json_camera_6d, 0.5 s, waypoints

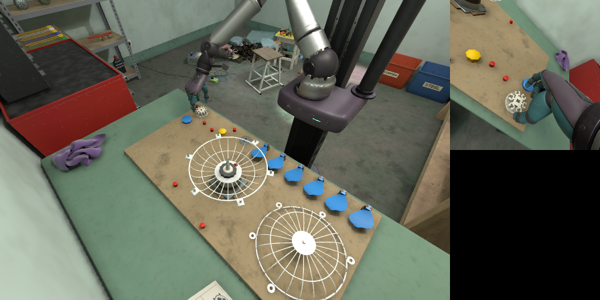R -112 -204 922, 4 66 75, -61 61 -51, 46, tips 15 5 124, 15 88 125, 6 43 74, -10 40 66, -21 39 60. Base. Camera 626, -3 -65 -76
{"arm": {"position": [-0.112, -0.204, 0.922], "rotation": [0.794, 0.438, -0.422, -0.607, 0.612, -0.507], "gripper": 0.046, "thumb": [0.015, 0.005, 0.124], "index": [0.015, 0.088, 0.125], "middle": [0.006, 0.043, 0.074], "ring": [-0.010, 0.040, 0.066], "little": [-0.021, 0.039, 0.060]}, "base": [0.000, 0.000, 0.000]}

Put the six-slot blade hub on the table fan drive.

{"arm": {"position": [-0.113, -0.205, 0.927], "rotation": [0.794, 0.440, -0.419, -0.607, 0.613, -0.505], "gripper": 0.045, "thumb": [0.015, 0.006, 0.124], "index": [0.015, 0.088, 0.125], "middle": [0.006, 0.043, 0.074], "ring": [-0.010, 0.040, 0.066], "little": [-0.021, 0.039, 0.059]}, "base": [0.000, 0.000, -0.001]}
